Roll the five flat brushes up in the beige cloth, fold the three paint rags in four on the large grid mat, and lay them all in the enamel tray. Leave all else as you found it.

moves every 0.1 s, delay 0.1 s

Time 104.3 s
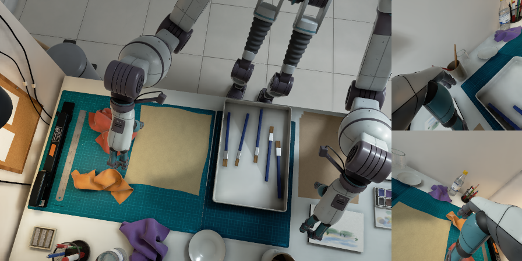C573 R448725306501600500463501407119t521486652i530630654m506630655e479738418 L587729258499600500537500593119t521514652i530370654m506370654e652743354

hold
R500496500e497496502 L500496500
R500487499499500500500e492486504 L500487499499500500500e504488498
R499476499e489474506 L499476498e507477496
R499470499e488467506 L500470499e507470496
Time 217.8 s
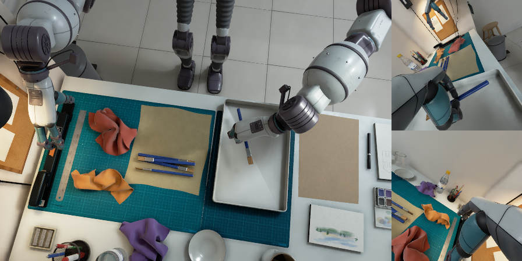C573 R401705319500600500486500401119t521486652i530630654m506630655e396709441 L540747319500600500598500519000t524456633i527430636m509444578e640680405

L492492497500493500500
L484486495500487500500
L477484493500484500500
L475489492500484500500
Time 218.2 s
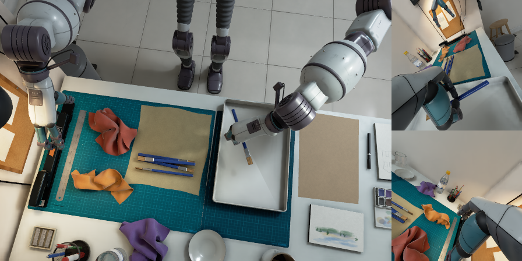C573 R402705319500600500486500401119t521486652i530630654m506630655e396709441 L537744318500600500596500528000t524456633i527430636m509444578e639680404

L472491491499484500500
L470492491499484500500
L467493490499484500500
L466495489499484500500
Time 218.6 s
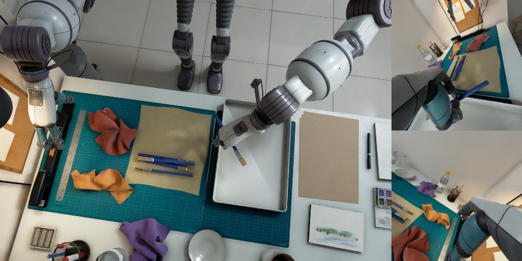C573 R401705319500600500486500401119t521486652i530630654m506630655e396709441 L524739314500600501586499551000t524456633i527430636m509444578e633684401

L464496489499484500500
L463497489499483500500
L462498488499483500500
L462500488499484500500e461516489
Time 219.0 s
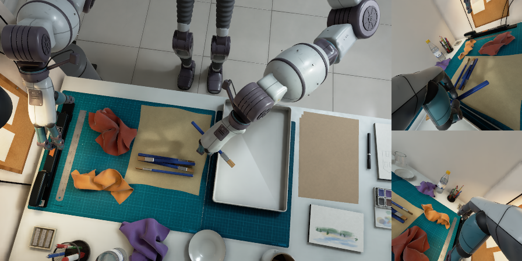C573 R401705319500600500486500401119t521486652i530630654m506630655e396709441 L510738309500600501571500570000t524456633i527430636m509444578e621691397

L462502489499484499500e460515489
L462503489499484499500
L463505489499484499500
L464505489499484500500
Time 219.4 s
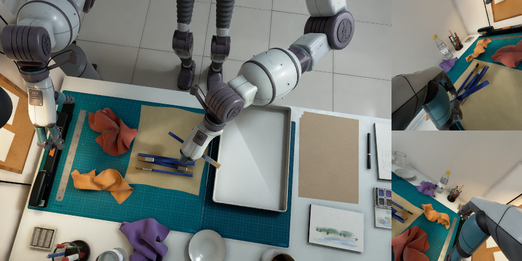C573 R401705319500600501486501401119t521486652i530630654m506630655e396709441 L494738304500600501553499585000t524456633i527430636m509444578e604698392

L466507490499484499500
L468509491499484499500
L471510492499484499500
L474512493499484499500
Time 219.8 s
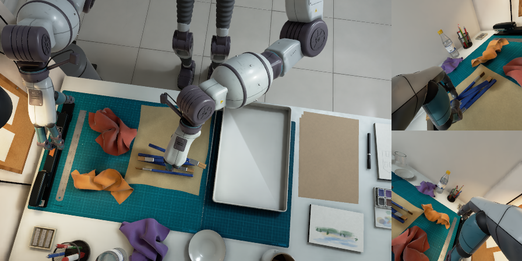C573 R401705319500600501486500401119t521486652i530630654m506630655e396709441 L482741300499600501535499594000t524456633i527430636m509444578e586703390

L477516494499484499500
L480519495499485499500
L488518497499490499500
L495513499
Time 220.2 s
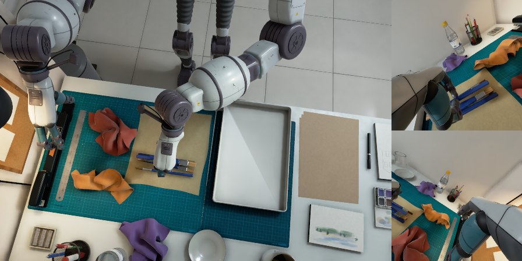C573 R401705319500600500486500401119t521486652i530630654m506630655e396709441 L472747297500600501511499599000t524456633i527430636m509444578e570707391

L501511500
L501510501e502500501
L500510501
L500509500
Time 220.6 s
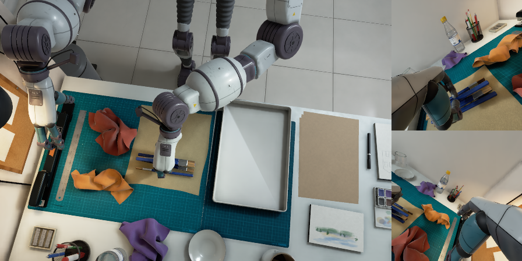C573 R402705319500600500486500401119t521486652i530630654m506630655e396709441 L471752297500600500509500600000t524456633i527430636m509444578e568708392

L500507500
hold
Lt500496499
hold
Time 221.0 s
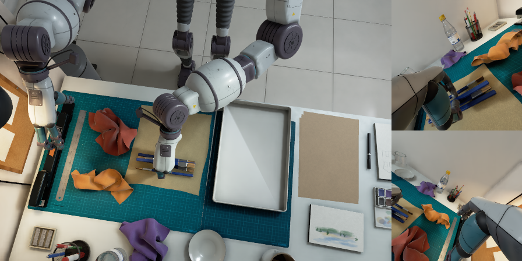C573 R401705319500600500486500401119t521486652i530630654m506630655e396709441 L471754297500600500510500600000t524456633i527430636m509444578e568708392

Lt500497499i501505497
Lt500499499i500501499
Lt500500499i500499500
hold
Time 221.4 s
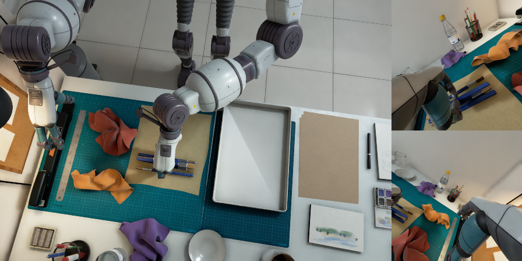C573 R401705319500600500486500401119t521486652i530630654m506630655e396709441 L471754297500600500510500600000t524457633i527430635m509444578e568708392

Lt501501500i500498500
Lt501502500i500498500
Lt500504500i499496500m500500501
Lt500505500i499494500m500501506
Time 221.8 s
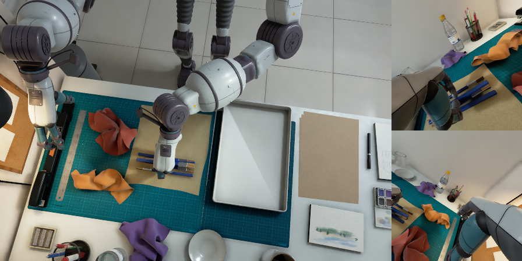C573 R401705319500600500486500401119t521486652i530630654m506630655e396709441 L471754297500600500510500600001t525458633i527428635m509444578e568708392

Lt499503501m500502509
Lt500501501m500502509
Lm500500507
Lm500499505
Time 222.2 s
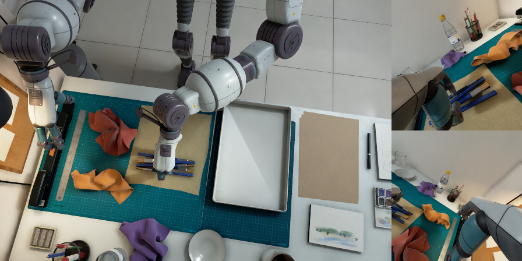C573 R401705319500600500486500401119t521486652i530630654m506630655e396709441 L471754297500600500510500600006t524461633i526423635m509447588e568708392

Lm500499504
hold
hold
L500495500t500501500i500499500
L500490500t500502500i500498500
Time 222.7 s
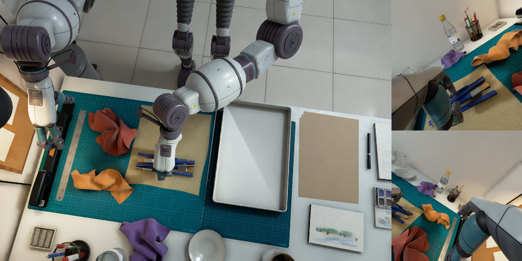C573 R401705319500600500486500401119t521486652i530630654m506630655e396709441 L471754297500600500510500600007t524461633i526422635m509446593e568708392

L500487500
L502488498500501500500
L511485491500504500500t500504500i499496500
L521481483500507500500t500501500i500499500
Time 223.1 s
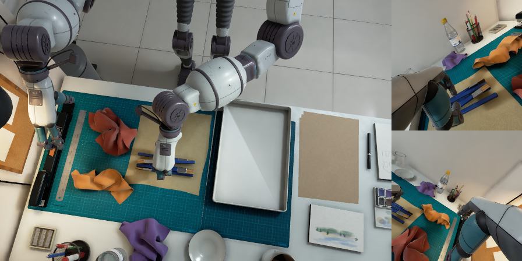C573 R401705319500600500486500401119t521486652i530630654m506630655e396709441 L471750297500600500510500600009t524463633i526421635m509446593e568707391

L528479478501509500500t500504500i499496500
L527481478501510500500t500502500i500499500e526484486
L523486479500508501500t500505500i499495500e522485487
L518493481500507501500t500501500i500499500
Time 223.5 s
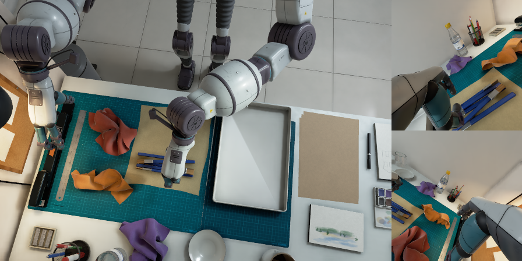C573 R402705319500600500486500401119t521486652i530630654m506630655e396709441 L481741289501600500522500598015t524466633i526417635m509446593e577702387

L516497482500506500500t500504500i499496500
L515497483500506500500t500507501i499494500
L510498490t500509501i499492501
Lt500506501
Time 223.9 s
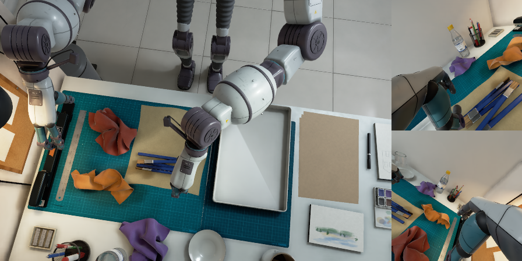C573 R401705319500600500486500401119t521486652i530630654m506630655e396709441 L487739282501600500530500595019t524470633i525414635m509446593e583698383

Lt500503501
hold
hold
Lt500502504i500495506m499500505
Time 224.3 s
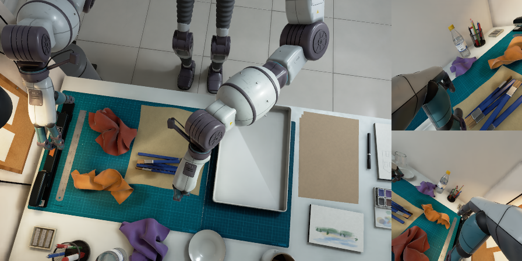C573 R401705319500600500486500401119t521486652i530630654m506630655e396709441 L489739281500600500532500595030t524477635i524407636m509446593e583697383

Lt500512513i500484515m499496524
Lt502525517i502472516m497471550
Lt501531512i504474510m498442552
Lt498524504i506481502m499431534
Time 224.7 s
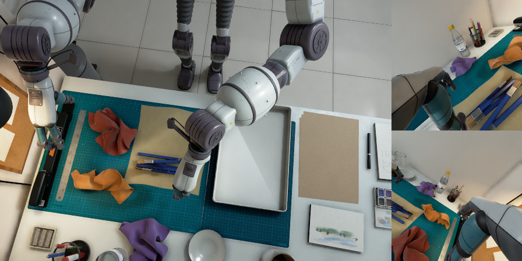C573 R401705319500600500486500401119t521486652i530630654m506630655e396709441 L489739281500600500532500595044t524484644i524395648m508445609e583697383

Lt497512500
Lt497504499m500477501
hold
Lt499501500
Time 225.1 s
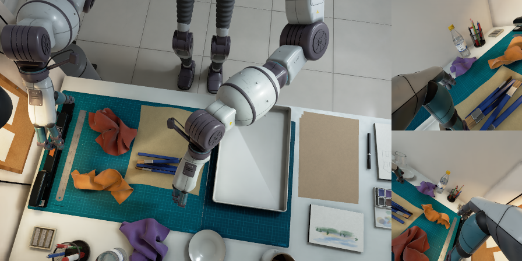C573 R401705319500600500486500401119t521486652i530630654m506630655e396709441 L489739281500600500532500595119t522513652i530370653m506372655e583697383

hold
hold
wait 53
R504503497500499500500t500503501i500497501m500497500 L499501499500501500500t500492501i500507501m500503500
R508507494500498500500t500506501i500494501m500493500 Lt500489501i500510501m500507500
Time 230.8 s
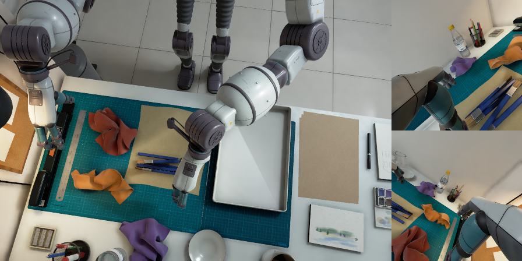C573 R401705319500600500486500401119t521486652i530630654m506630655e396709441 L489739281500600500532500595119t521514652i530370653m506370654e583697383

R511510491500497500500t500509501i500491501m500490500 L499502498500501500500t500487501i500512501m500510500
R512510490500497500500t500510500i500490500m500489500 L499502498500501500500t500489500i500510500m500511500
R513512489500497500500t500510500i500490500m500490500 L499502498500502500500t500489500i500510500m500511500
R514513489500497500500t500511500i500490500m500490500 L499502499t500489500i500510500m500511500
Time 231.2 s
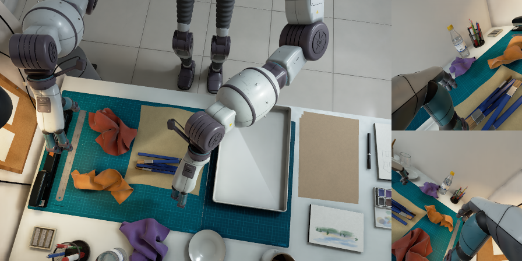C573 R406709315500600501490501401100t522498653i530618655m506618654e398710439 L489740280500600500533500594093t522498653i530385655m506382654e583697382

R515514488499497500500t500511500i500490500m500489500 L500503498500501500500t500489500i500511500m500511500
R516514487499497500500t500511500i500490500m500489500 L499503498500501500500t500489500i500511500m500511500
R517516487500497500500t500511500i500489500m500489500 L499503498t500489500i500511500m500511500
R518516486500497500500t500511500i500489500m500489500 L499502498500501500500t500490500i500511500m500511500
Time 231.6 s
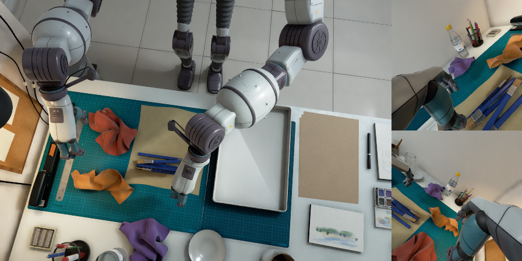C573 R412714310500600500494500400073t522511653i530605655m506605654e402711437 L488741279500600500535500594066t521484653i530399655m506396654e583697382

R519517485500497500500t500510500i500489500m500489500 L499503497500502500500t500491500i500510500m500511500
R519516485499497500500t500509500i500494500m500490500 L499503497t500499500i500505500m500505500
R519514485t500508500i500495500m500495500 L499503497500501501500t500499500i500503500m500505500
R520512485499498500500t500502500i500496500m500496500 L499503498500501501500t500498500m500504500
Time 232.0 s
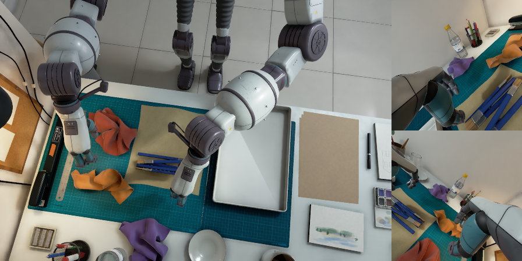C573 R420721304500600501498501400049t521523653i530593655m506592655e406711433 L488742278500600500537500593048t521476653i530409655m506407654e582696381

R520507484500497500500t500502500 L499503498500501500500t500495499i500504499m500502499
R520503484500497500500i500497500 L498503497500502500500t499500500i500501500m500501500
R520500484499497500500t500507499i500494499m500497499 L498503497t500499500i500501500
R520502485499497500500t500501500i500500499m500501500 L499503497500501500500t501493499i500504499m500503500
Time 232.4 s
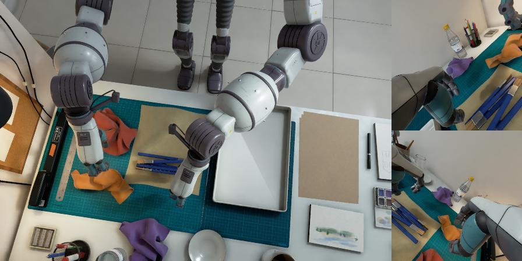C573 R427724298500600501501501400043t521525653i530589655m506589654e411711428 L487743277500600500539500592042t521473653i530412654m506410654e581696381

R519503485500497500500i500501500m500501500 L499503498500501500500t500499500i500499500m500501500
R519503484500497500500 L498503498
R519505485499497500500 L498503497500501500500i500497501
R518508486499497500500 L498503497500502500500
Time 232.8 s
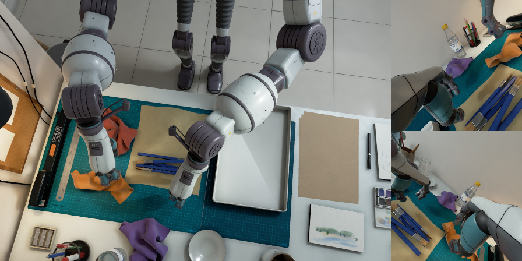C573 R436725292500600501506501400041t521527653i530589655m506589654e415710422 L487744276500600500540500592040t522472653i530412654m506411654e580696381

R517510486500497500500 L499502497
R517513487500497500500 L499502498500501500500
R515516488 L499502498500501500500
R515519488499498500500 L499502498
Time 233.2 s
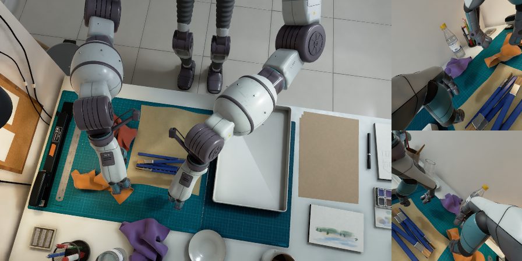C573 R444730285500600501511501401042t521527653i530589655m506589654e420708417 L486745275500600500542500591042t521473653i530411655m506411654e579695380

R514523489499497500500 L500502498500501500500
R513528490499497500500 L500502498500502500500
R511535491500497500500e501500499 L499502498
R510539493500497500500e494497499 L499502499500501500500
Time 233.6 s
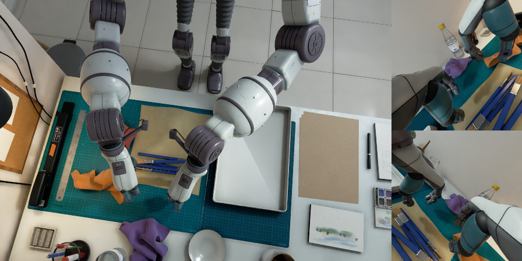C573 R449740281500600500514500401042t521527653i530589655m506589654e424709415 L486746274500600500544500590042t521473653i530411655m506411654e579695379

R504528496e493498500
hold
R500500500499500499500
hold
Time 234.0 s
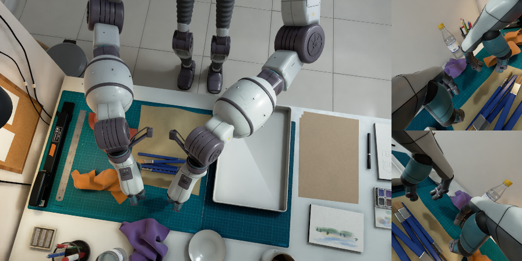C573 R451749279499600501516501401042t521527653i530589655m506589654e423708414 L486747274500600500544500590042t521473653i530411655m506411654e579695379

L500501500
R503504499 L498505500
R507508498 L495508501
R511510498 L494510501
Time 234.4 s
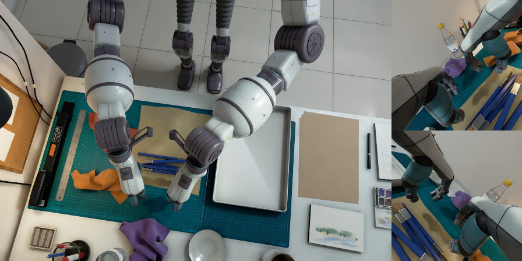C573 R452749279500600500516500401042t521527653i530589655m506589654e423708415 L485747274500600500544500590042t521473653i530411655m506411654e578695379

R510509499 L494509501
R507507499 L496507501
R502506500 L498506501
R500505500 L500505500
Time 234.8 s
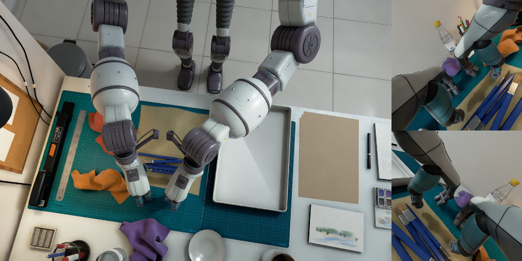C573 R456754278500600500516500401042t521527653i530589655m506589654e426709414 L483751274500600500544499590042t521473653i530411655m506411654e576696380

R499505501 L500505501
R500504504 L501503504
R501501507 L501501506
R501500508 L501500507
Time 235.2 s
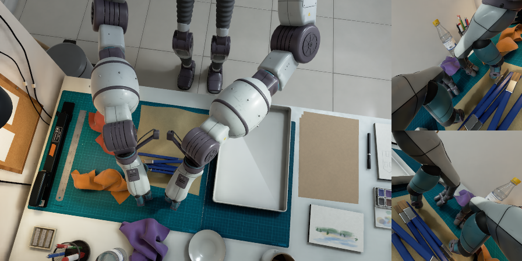C573 R456755279500600500516500401042t521527653i530589655m506589654e426709415 L483753275500600500544500590042t521473653i530411655m506411654e576697381

R501501508 L501500508
R501500507 L502500508
R502500508 L501500508
R502501508 L501500507
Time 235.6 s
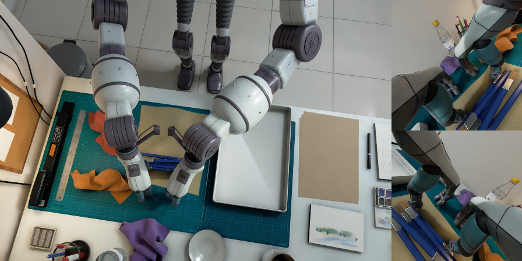C573 R456755282500600500516500401041t521527653i530589655m506589654e425711418 L484753279500600500544500590042t521473653i530411655m506411654e578698382

R501501508 L501500507
R501500507 L501500507
R501500507 L501500507
L501500505
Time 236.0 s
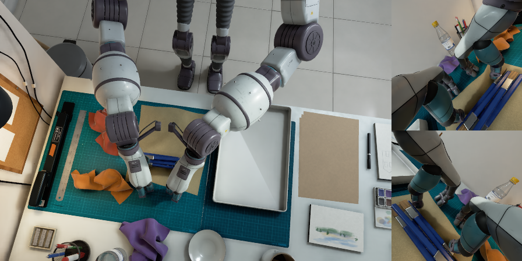C573 R457755286500600500516500401041t521528653i530589655m506589654e424712421 L484753282500600500544500590042t521473653i530411655m506411654e580699384

R500501502
L500500500
hold
hold
R500501500501500500500 L500501500501500500500
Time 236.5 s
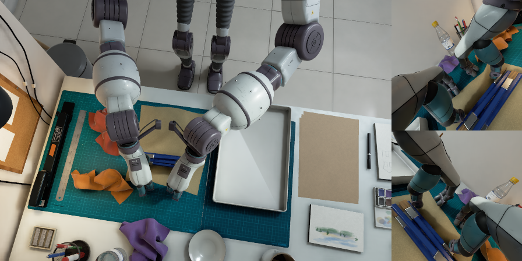C573 R457755286500600500516500401041t521527653i530589655m506589654e424713422 L485753282500600500544500590042t521473653i530411655m506411654e581700385

R500502500502500501500t500501500i500498500m500499500 L500501500502500499500t500498500i500502500m500501500
R500502500502500501500t500503500 L499501499t500497500
R500502500t501509499i500494499m500498500 Lt501493499i500505499m500502500
Rt501514497i500490498m500496499 L500501500t500499500i500501500m500501500
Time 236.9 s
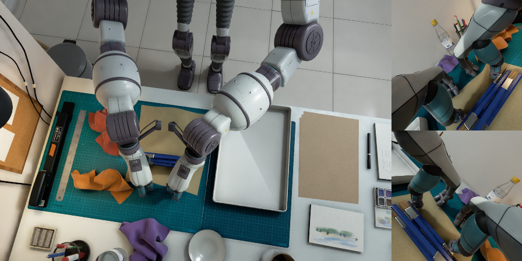C573 R457755286499600502516502401041t521528653i530589655m506589654e424712421 L485753282501600502544498590040t521472653i530412655m506412654e580699384

Rt500498500i500498500m500499500 Lt500501500
Rt499496501i500500501m500498500 Lt500501500i500501500m500502500
Rt499496501m500500501 Lt500498500m500501500
Rt500505500i500499500m500499500 Lt500500501i500501500
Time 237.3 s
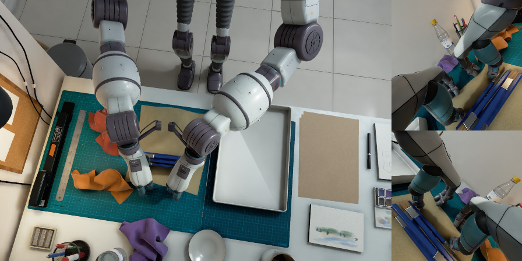C573 R457755287499600502516502401032t522533653i530583654m506586654e424712421 L484753283501600502544498590036t522470653i530414655m506413654e580699384

Rt500499500i500502500m500499500 Lt500499500i500501500
Rt500500501i500499500m500497500 Lt500494499i500505499m500502500
Rt500501500i500499500m500499500 Lt500498500i500502500
Rt500507499i500496500m500499500 Lt500497500i500501500m500501500
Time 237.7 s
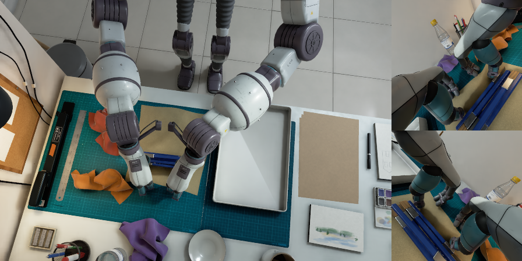C573 R457755287499600502516502401030t522534653i530583654m506585654e424712421 L484753282501600502544498590034t522469653i530415654m506414654e580699384

Rt500499500i500500501m500499500 Lt500492498i500504499m500502499
Rt500500501i500498500m500497500 Lt500499500i500501500m500502500
Rt500503499i500498499m500498499 Li500499500m500500501
Rt501512497i500493498m500497499 Lt500497500i500502500m500501500
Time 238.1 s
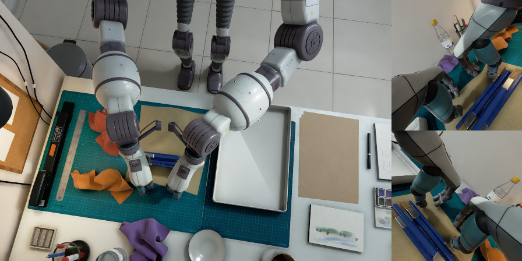C573 R457755286499600502516502401026t521536653i530582655m506584654e424712421 L484753282501600502544498590023t522462652i530420654m506416654e580699384

Rt500499500i500499500m500499500 Lt500501501i500500501m500502501
Lt500498500i500501500m500501500
Ri500503502 Lt500493498i500504499m500504499
Rt500499500i500500501m500498500 Lt500500501i500502500m500502500
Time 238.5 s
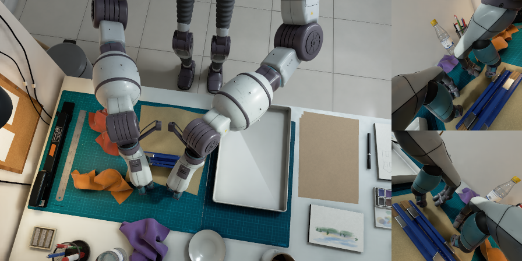C573 R457755287499600502516502401021t522538653i530578654m506581654e424712421 L484753282501600502544498590023t522463653i530420654m506418655e580699384

Rt500503499i500501500m500499500 Lt500501500i500500501m500501500
Rt501511498i500496499m500497500 Lt500497500i500502500m500502500
Rt501516496i500492497m500496498 Lt500501500i500499500m499500500
Rm500496499 Lt500502501m500501500
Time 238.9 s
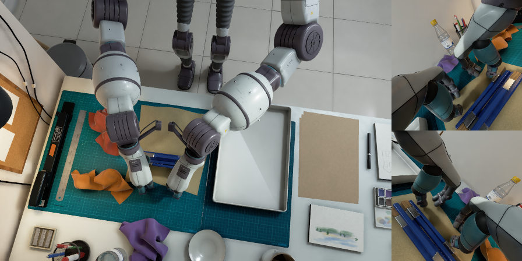C573 R457755287499600502516502401021t522538652i530578654m506580654e424712421 L484753282501600502544498590020t522461653i530421655m506420654e580699384

Rt499492502i500504502m500501501 Li500499501
Rt499489504i500505503m500500502 Lt500500501i500502500m500503500
Rt500495502i500504502m500501501 Lt500496499m500501500
Rt501508498i500497499m500497499 Lt500498500
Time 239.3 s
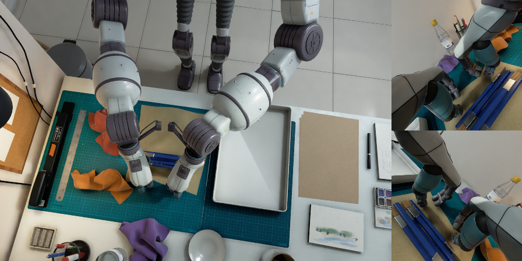C573 R457755287499600502516502401014t522542652i530575654m506578654e424712420 L484753282501600502544498590020t521462654i530422655m506422654e580699384

Rt501516496i500492498m500495498 Lt500498500i500503500m500503500
Rt501512497 Lt500495499i500503500m500502500
Rm500497499 Lt500499500i501500500m500501500
Rt501506498i500495498m500497499 Lt500498500i500502500m500502500
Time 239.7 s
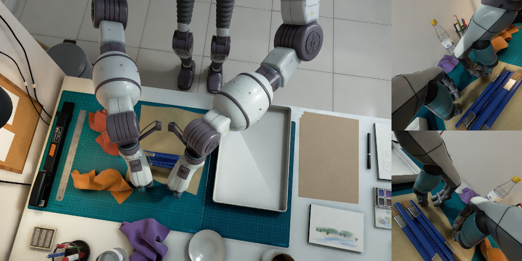C573 R457756286499600502516502401000t522552650i530570653m506574653e424712420 L484753282501600502544498590015t522459653i530424654m506424654e580699384

Lt500499500m500501500
Rm500498500 Lt501493498i500506499m500503499
Rt499489503i500504502m500502502 Lt499500500i500501500m500502500
Rt499491503i500502502m500500502 Lt500501500m500500501
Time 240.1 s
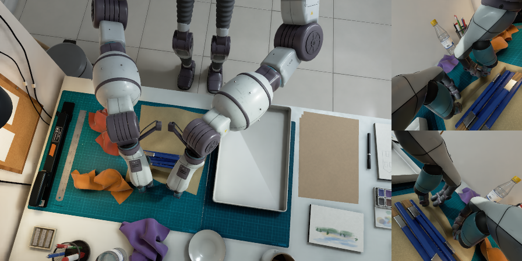C573 R457756287499600502516502401000t522554650i530569652m506570652e424712420 L484753282501600502544498590008t522455653i530428654m506426654e580699384

Rt499492503i500505502m500503502 Lt500498500i500502500m500501500
Rt500504500i500500499m500499500 Lt500501500i500501500m500501500
Rt501513497i500495498m500497499 Lt500499500
Rt502515495i500492497m500496498 Lt500494498i500504498m500503499
